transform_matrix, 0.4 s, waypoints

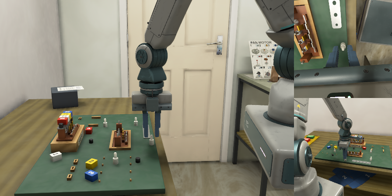R 453 10 52, 0 0 -100, -98 -21 0, 20. Base. Camera 347 778 354, 15 -96 -25, -99 -15 0
matrix: 0.213 -0.977 -0.002 0.453 -0.977 -0.213 0.004 0.010 -0.004 0.001 -1.000 0.052; gripper: 0.020
base: 0.000 0.000 0.000

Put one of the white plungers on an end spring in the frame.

matrix: 0.212 -0.977 0.000 0.453 -0.977 -0.212 0.004 0.010 -0.004 -0.001 -1.000 0.045
